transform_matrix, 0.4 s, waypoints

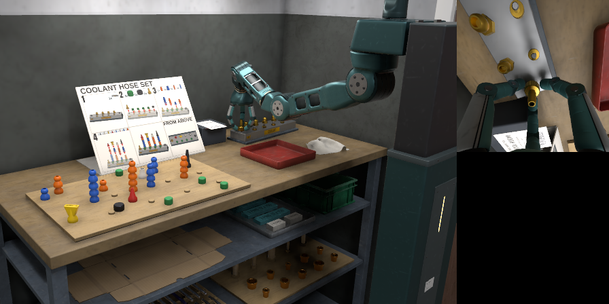R 696 -78 62, 0 -1 -100, -69 72 -1, 30, tips 0 -24 151, 20 11 151, -21 12 152. Base. Camera -667 1162 548, 72 -62 -31, -65 -76 2
matrix: -0.723 -0.691 0.002 0.696 -0.691 0.723 -0.006 -0.078 0.003 -0.005 -1.000 0.062; gripper: 0.030; thumb: 0.000 -0.024 0.151; index: 0.020 0.011 0.151; middle: -0.021 0.012 0.152
base: 0.000 0.000 0.000

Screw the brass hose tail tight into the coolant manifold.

matrix: -0.337 -0.942 -0.003 0.696 -0.942 0.337 -0.002 -0.078 0.003 0.003 -1.000 0.061; gripper: 0.034; thumb: 0.000 -0.025 0.152; index: 0.022 0.012 0.152
